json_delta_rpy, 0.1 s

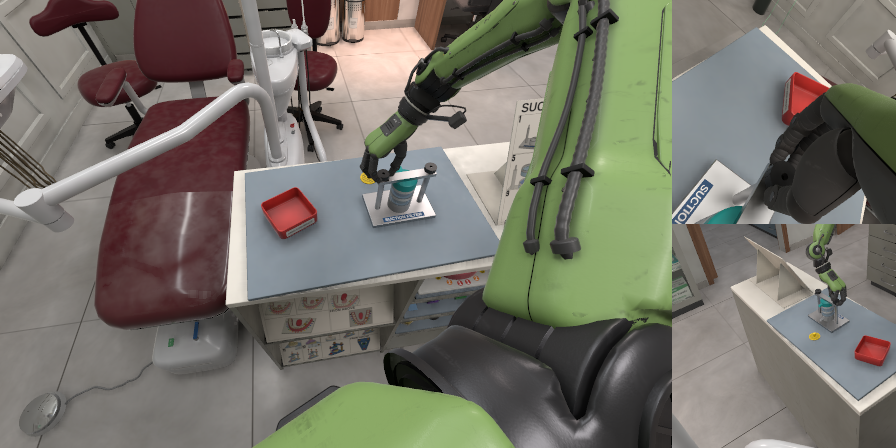R 475 -384 150, -1 -9 -100, 23 97 -9, 19, tips 15 30 124, 23 63 125, 6 65 125, -10 41 59. Base. Camera 114 -38 629, 50 -30 -81, -52 -86 0

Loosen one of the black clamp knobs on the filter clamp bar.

{"arm": {"position": {"x": 0.3, "y": -0.1, "z": 0.4}, "rotation": {"roll": -0.3, "pitch": 0.2, "yaw": 7.9}, "grip": 0.04, "thumb": {"thumb_x": -0.2, "thumb_y": -2.2, "thumb_z": 0.6}, "index": {"index_x": 0.4, "index_y": 1.4, "index_z": 0.4}, "middle": {"middle_x": 0.3, "middle_y": 1.0, "middle_z": 0.5}}}
